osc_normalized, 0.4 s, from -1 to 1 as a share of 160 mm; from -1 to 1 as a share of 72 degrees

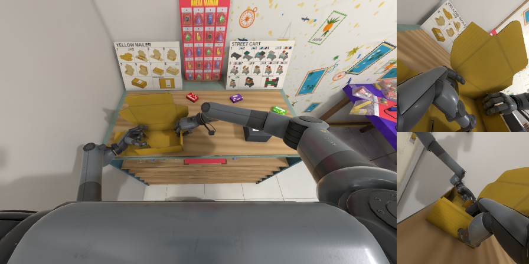R 497 91 47, -5 37 -93, -5 93 37, 9, tips 16 38 121, 25 63 125, 6 64 124, -14 65 122. L 475 281 71, 14 -98 -10, -99 -15 8, 53, tips 16 2 121, 28 -90 125, 6 -44 75, -13 -41 66. Base. Head 0 58. Camera 117 -3 676, 53 0 -85, 0 -100 0

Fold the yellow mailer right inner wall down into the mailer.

[0.007, 0.007, -0.007, -0.192, -0.025, -0.002, 0.99, 0.000, -0.010, 0.003, 0.000, 0.000, 0.000, 0.000, 0.000, 0.000, 0.000, 0.000, 0.000, 0.000, 0.000, 0.000, 0.000, 0.000, 0.000, -0.20, -0.001, -0.002, -0.004, 0.000, 0.000, 0.000, 0.000, 0.007, -0.001, 0.000, 0.000, 0.000, 0.000, 0.000, 0.000, 0.000, 0.000]
